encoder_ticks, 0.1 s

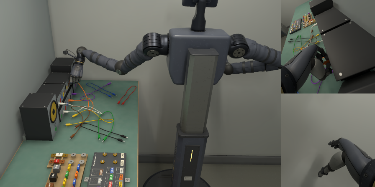R joints 21 73 -71 138 -47 -67 105, 449 -252 203, 71 0 -71, 71 0 71, 96, tips 15 -12 123, 21 106 124, 4 106 125, -13 107 122, -28 104 102. L joints 39 28 57 59 -56 -102 116, 310 738 115, 8 29 -95, 100 2 9, 3, tips 17 -34 106, 18 -58 109, 6 -46 63, -10 -43 56, -22 -42 51. Torso joints 832. Base. Camera -1297 325 929, 88 -3 -48, -2 -100 2
2290,2883,1244,3615,1519,1285,3242,96,15,-12,123,21,106,124,4,106,125,-13,107,122,-28,104,102,2489,2369,2692,2725,1416,885,3366,3,17,-34,106,18,-58,109,6,-46,63,-10,-43,56,-22,-42,51,832,0,0,2048

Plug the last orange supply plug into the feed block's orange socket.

2290,2885,1244,3616,1518,1285,3244,96,15,-12,123,21,106,124,4,106,125,-13,107,122,-28,104,102,2489,2347,2691,2782,1400,854,3333,8,17,-29,106,18,-63,108,6,-45,64,-10,-42,57,-21,-41,51,832,0,0,2048
